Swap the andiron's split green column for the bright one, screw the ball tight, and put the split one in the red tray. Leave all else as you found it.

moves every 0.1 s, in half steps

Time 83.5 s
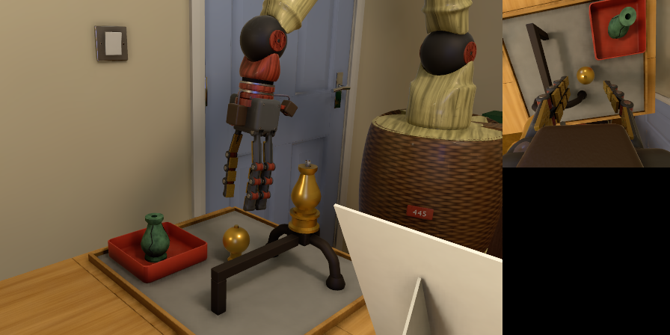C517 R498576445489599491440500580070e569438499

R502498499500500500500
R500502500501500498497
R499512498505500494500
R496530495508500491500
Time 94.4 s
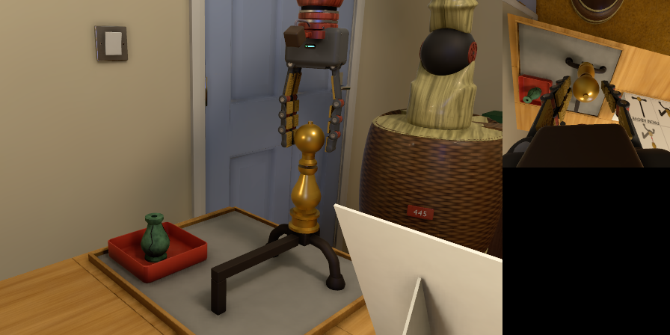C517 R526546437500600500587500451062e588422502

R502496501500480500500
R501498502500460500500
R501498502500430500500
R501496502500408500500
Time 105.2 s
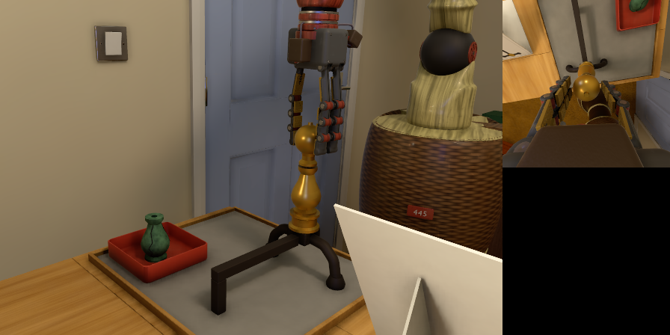C517 R526547437500600500433500574062e587421502

R501498502501396502500
R501498502501396502500
R502496501500394500500
R502496501500394500500
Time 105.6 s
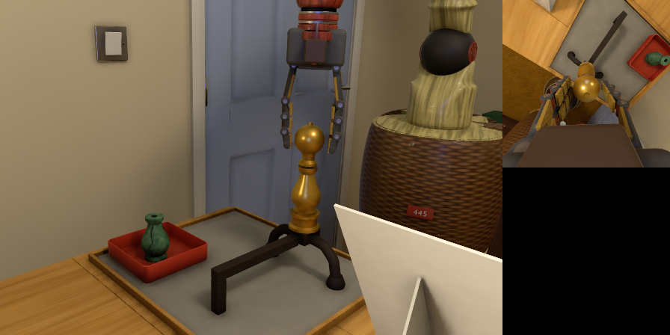C517 R526547437500600500400500506062e587421502

R501496502500396500500
R501498502500396500500
R501498502501396502500
R502498501501396502500
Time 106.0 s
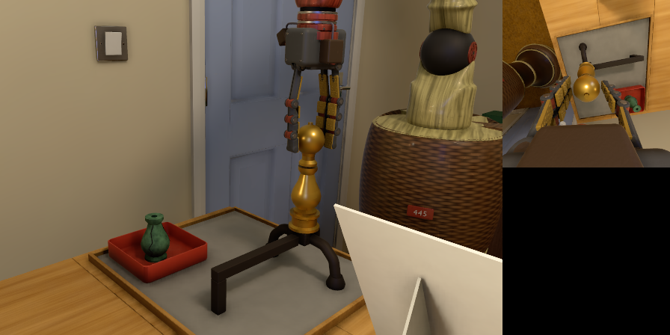C517 R526547437500600500419500442062e587422501

R502496501500396500500
R502496501500396500500
R501496502500396500500
R503496503500396500500
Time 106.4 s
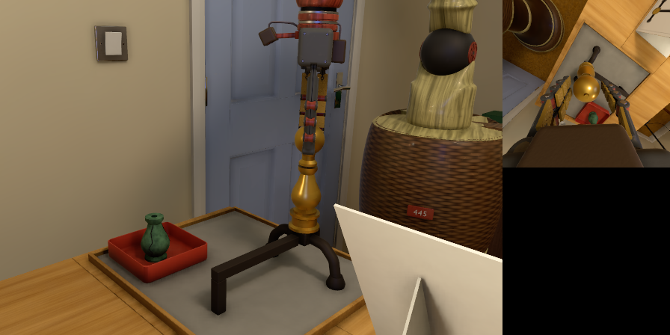C517 R526547437500600500492500400062e587421501

R503498503500398500500
R502498501500416500500
R501498502500440500500
R501496502498468501500
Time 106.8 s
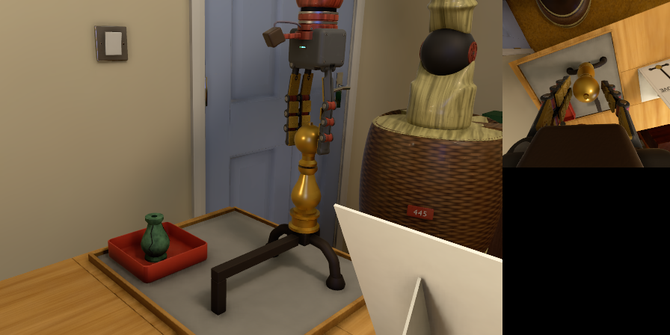C517 R526547437500600501552500414062e587422501

hold
hold
hold
R500496500500500500476
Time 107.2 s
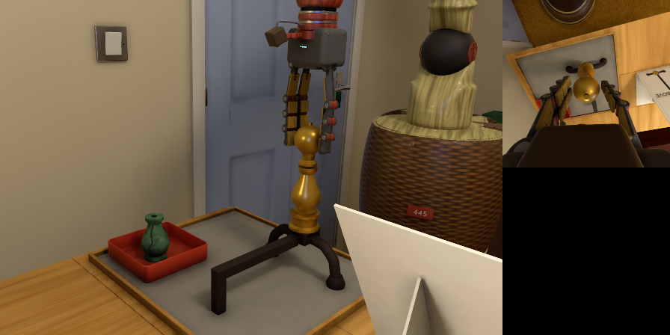C517 R526547437500600500556500417062e587421502

hold
R500498500
hold
hold
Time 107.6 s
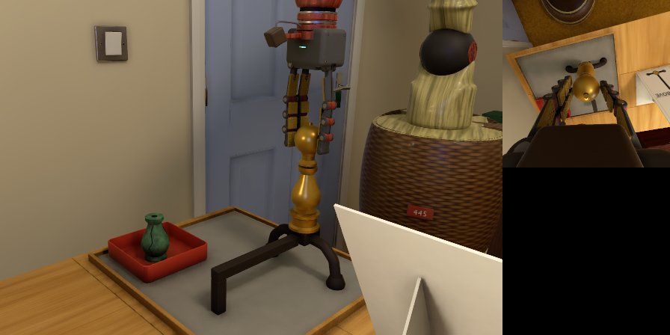C517 R526547436500600500556500417053e587422501

hold
hold
R502496501500504500500
R502496501500522500500
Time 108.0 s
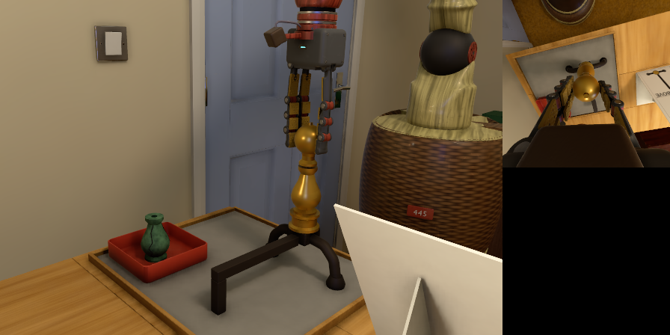C517 R526547436500600500555500416049e587422501

R502496501500546500500
R502496501500572500500
R502496501500594500500
R502496501500604500500
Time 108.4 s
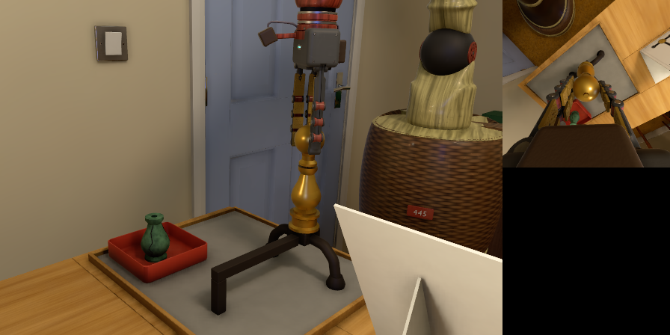C517 R526547436500600500508500400049e587421501

R502496501500604500500
R502496501500604500500
R502496501499604498500
R502496501499606498500
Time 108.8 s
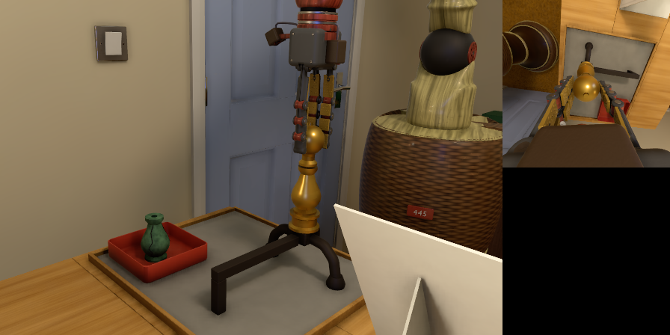C517 R526547437500600500436500423049e587421501

R502496501500606500500
R502496499500604500500
R502496499500604500500
R502496499500606500500
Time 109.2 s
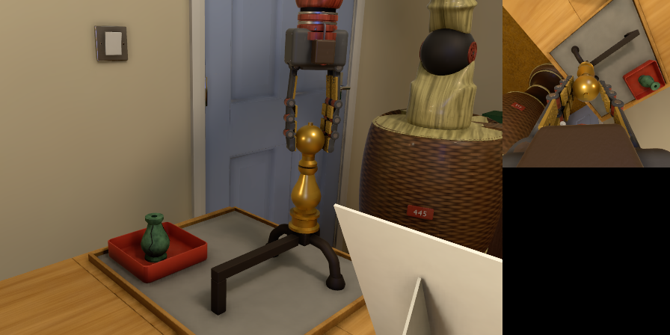C517 R526547437500600500400500490049e587422501

R502496499498606501500
R502496499498604501500
R500496500498604501500
R500496500498604499500
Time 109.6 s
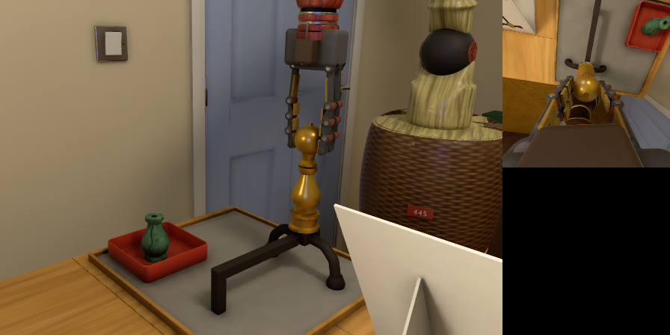C517 R526547437500600501422499563049e587422501

R500496500498606499500
R500496500498606501500
R500496500498604501500
R500496500498604501500
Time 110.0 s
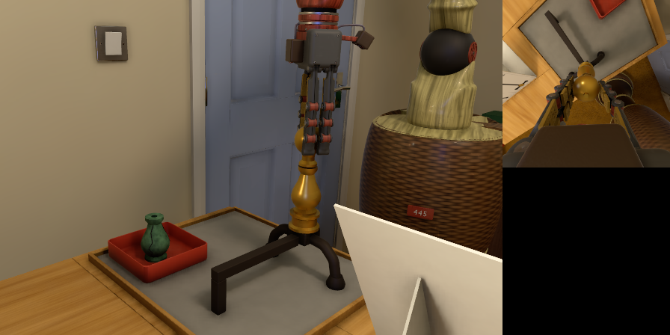C517 R526547437500600501479499598049e587422501

R500496500498606501500
R500496500498606501500
R500496500498604501500
R501496502498604501500
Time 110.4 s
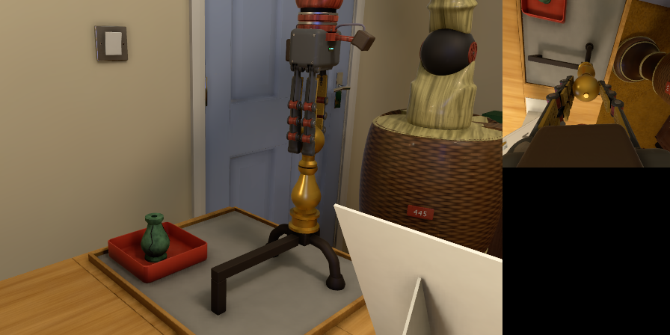C517 R526547436500600501562499579049e587422501

R501496502498606501500
R501496502498606501500
R501496502498604501500
R501496502499604502500
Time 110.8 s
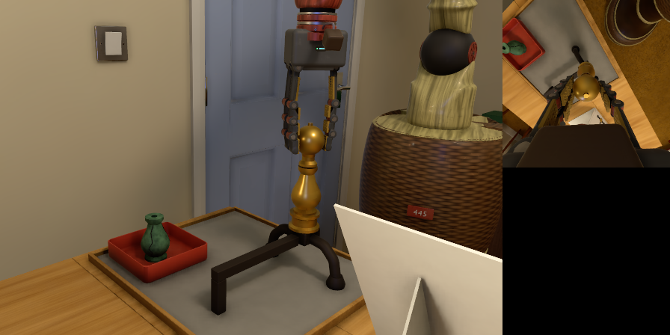C517 R526547436501600500599499513049e587422501

R501496502501602502500
R501496502500584500500
R501496502501560502500
R501496502501532502500
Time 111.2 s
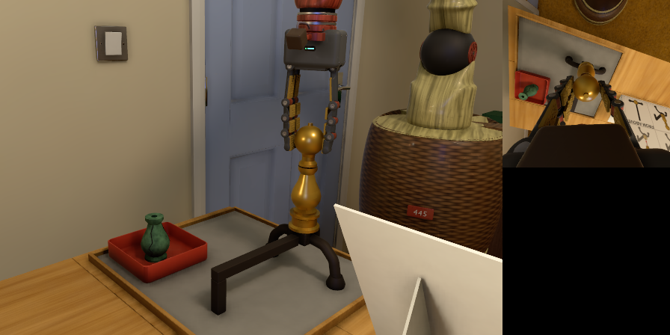C517 R526547436500600500590500457049e587422501

hold
hold
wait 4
R499496504
hold
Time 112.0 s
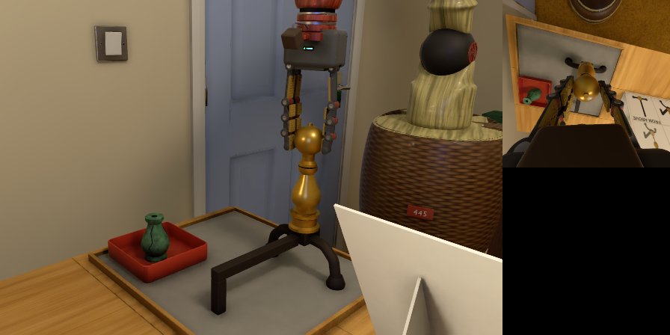C517 R526547436500600500586500449049e587422501

hold
R501496502500500500500
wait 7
R501496502500500500513
hold
R499496504501498502500
hold
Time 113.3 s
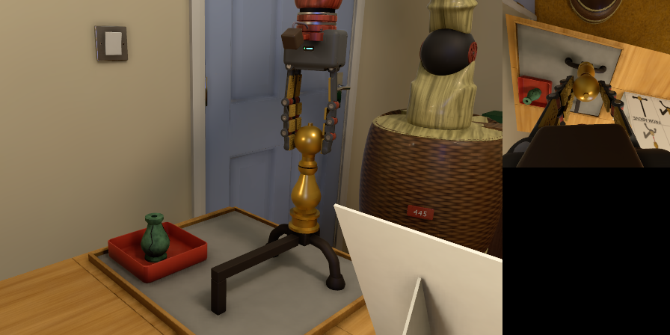C517 R526547436500600500586500449049e587422501

R499496504500498500500
R501496502500494500500
R502498501500480500500
R502498501500460500500
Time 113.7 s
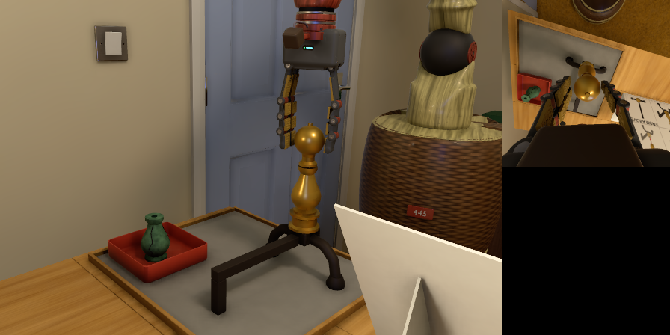C517 R525547437500600500588500453062e587421501

R502498501500430500500
R502496501501408502500
R502496501501398502500
R503496503500396500500
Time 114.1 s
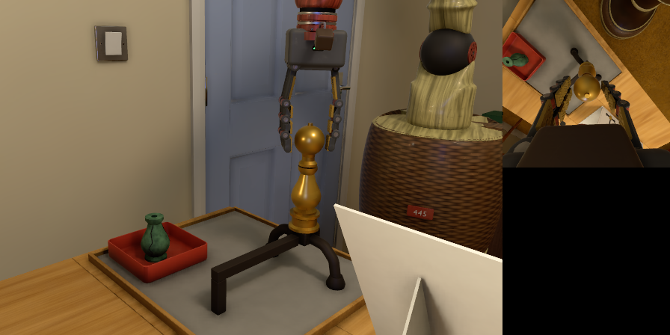C517 R526547436500600500599500515062e587421501

R501498504500394500500
R501498502500396500500
R501496502500396500500
R502496501500396500500
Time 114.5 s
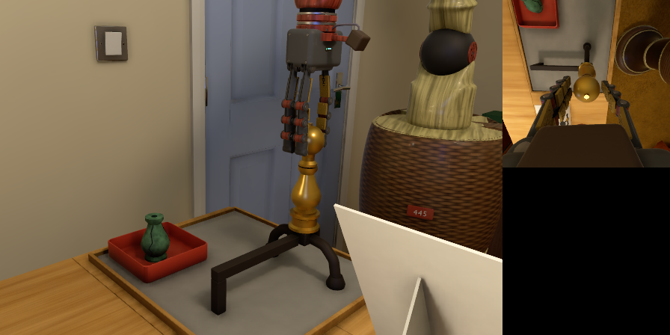C517 R525547436500600500560500580062e587421501

R502496501500396500500
R502496501500396500500
R501496502501394502500
R501498502501394502500
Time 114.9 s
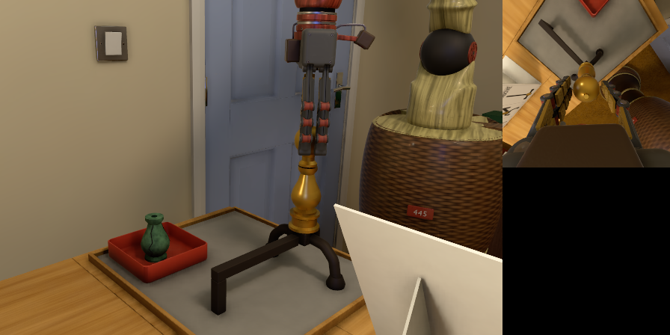C517 R526547436500600500486500599062e587421501

R501498502500396500500
R501498502500396500500
R501496502500396500500
R502496501500396500500
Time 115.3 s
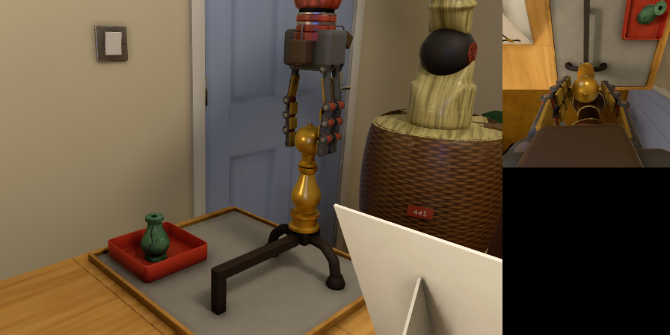C517 R525547436500600500420500561062e587421501

R502496501500396500500
R502496501501396502500
R501496502501396502500
R502496501500394500500
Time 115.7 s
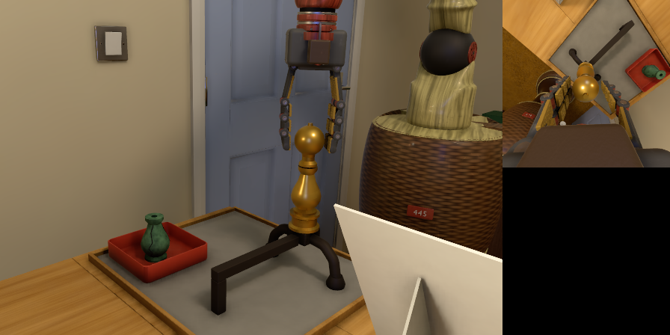C517 R525547436500600500401500488062e587421501

R501498502500394500500
R501498502500396500500
R503496503500396500500
R502496501500396500500
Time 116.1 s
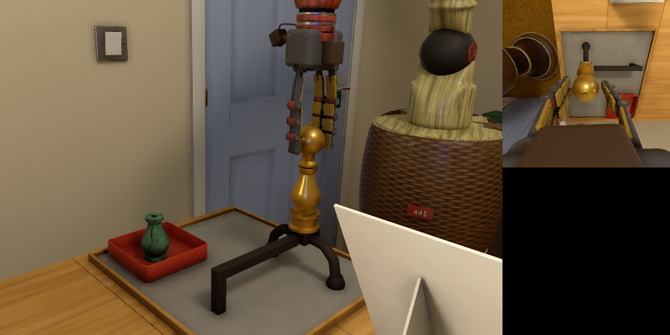C517 R525547436500600500438501421062e587421501

R502496501498396501500
R501498502498396501500
R501496502501396502500
R501496502501398502500
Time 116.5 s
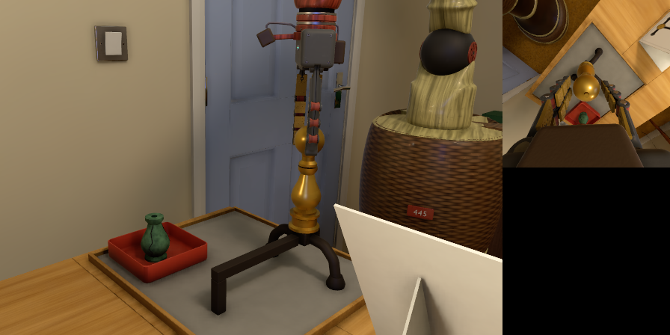C517 R525547437500600500511500401062e587421501

R502496501500416500500
R503498503500440500500
R502498501500468500500
R502496501
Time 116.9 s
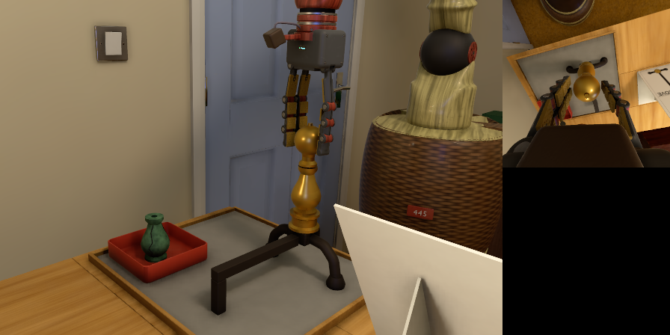C517 R526547437500600500555500416062e587421501

hold
hold
R501496502500500500476
hold
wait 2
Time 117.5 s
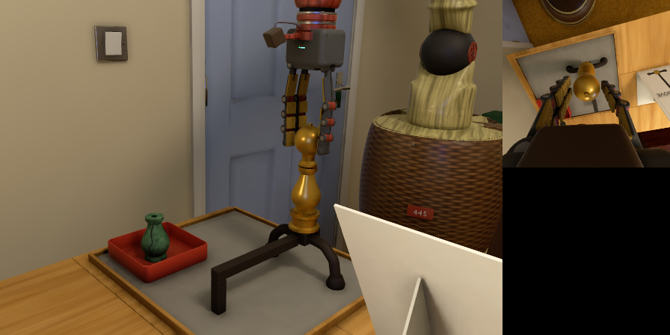C517 R525547436500600500555500417062e587421501

hold
hold
hold
R501498504
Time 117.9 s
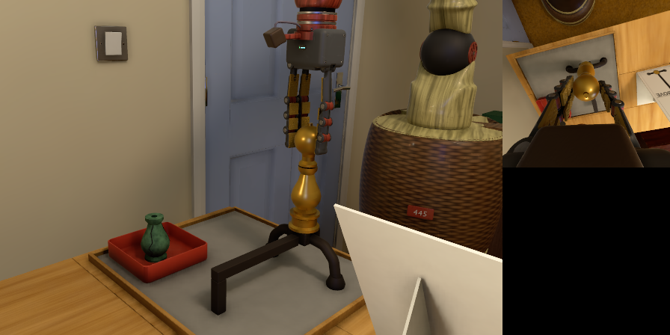C517 R526547436500600500555500417050e587421501

hold
hold
R501498504500504500500
R501498504500522500500
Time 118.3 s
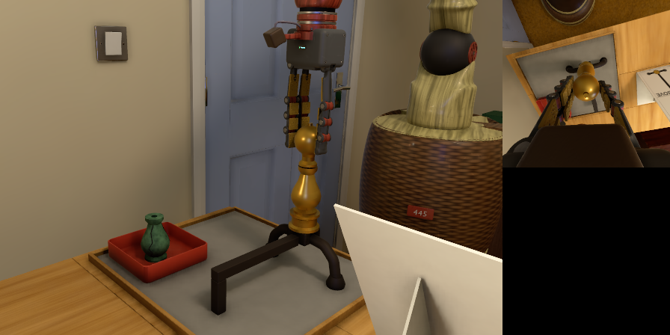C517 R526547436500600500554500416049e587421501

R501498504500546500500
R501498504500574500500
R501498504500594500500
R501498504500602500500
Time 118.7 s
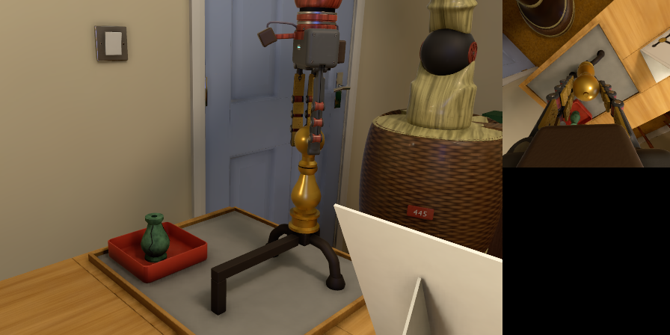C517 R525547436500600500517500401049e587421501

R503498503500604500500
R502498501500604500500
R502498501498604501500
R502498501498604501500
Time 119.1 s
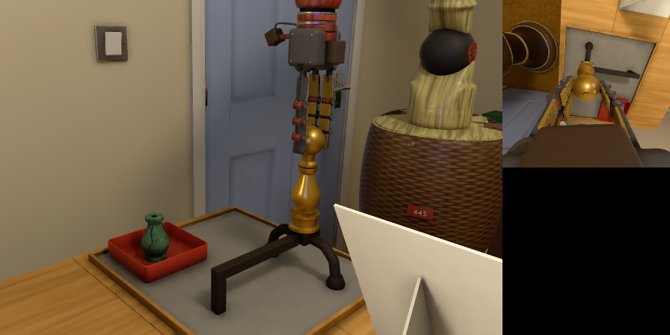C517 R526547437500600500436500423049e587421501

R502498501498606501500
R502498499498606501500
R500498500498604501500
R500498500498604501500
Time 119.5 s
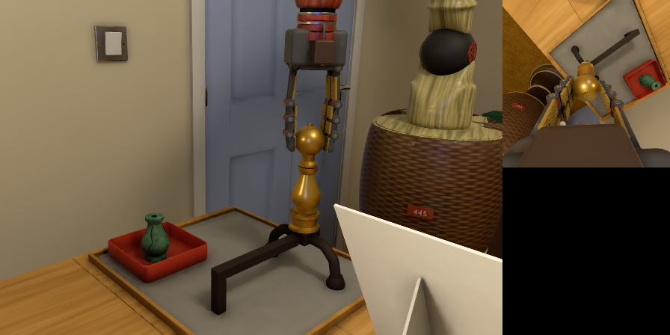C517 R526547437500600500400500490049e587421501

R500498500498604501500
R500498500500606500500
R500498500500606500500
R498498499498604501500
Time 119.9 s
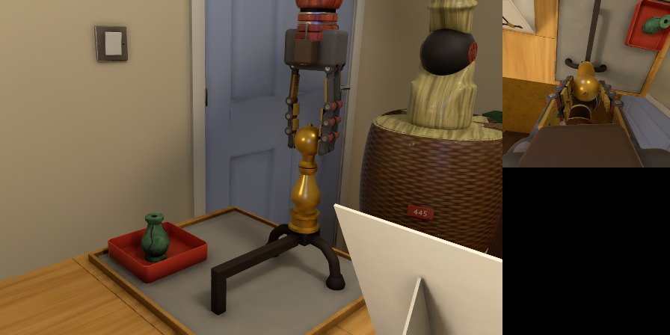C517 R526547437500600501423500563049e587421501

R498498501498604501500
R498498501498604501500
R498498501498604501500
R498498501498606501500
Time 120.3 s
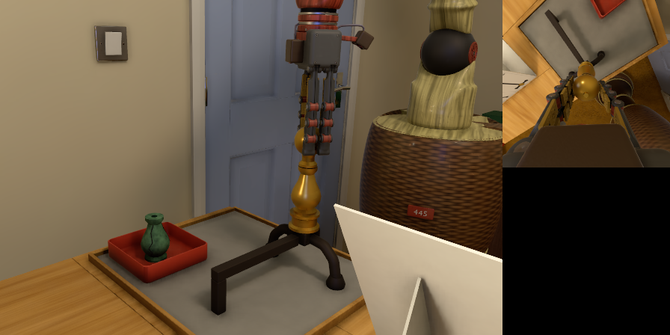C517 R526547437500600501488500599049e587421501

R496498501498606501500
R496498501498604501500
R497498503498604501500
R497498503498604501500
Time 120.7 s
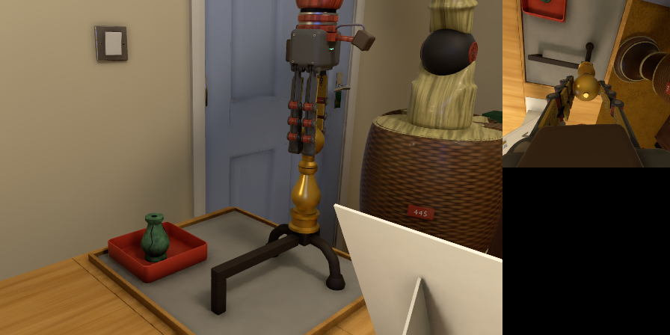C517 R526547436500600500562499579049e587421501

R497498503498606501500
R497498503500606500500
R497498505500604500500
R497498505500604500500
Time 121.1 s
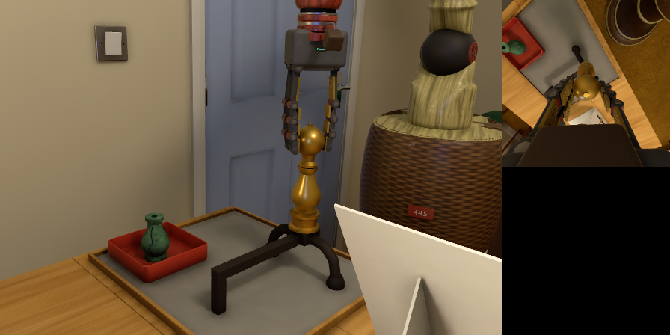C517 R526547436500600500599500513049e587421501

R499498504500602500500
R499498504500584500500
R499498504500560500500
R499498504500532500500
